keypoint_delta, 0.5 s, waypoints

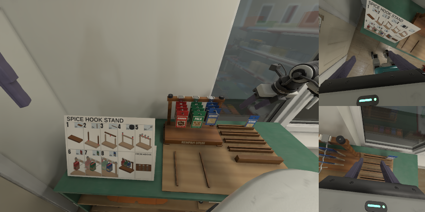R 471 350 477, 1 88 48, 100 1 -4, 67. L -303 107 134, 0 100 0, 87 0 50, 128. Base. Head -30 36. Camera 1386, 0 59 81, 100 0 0

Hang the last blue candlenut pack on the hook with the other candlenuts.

R640613546503500500503499499 L500500500 B500500500 E501500
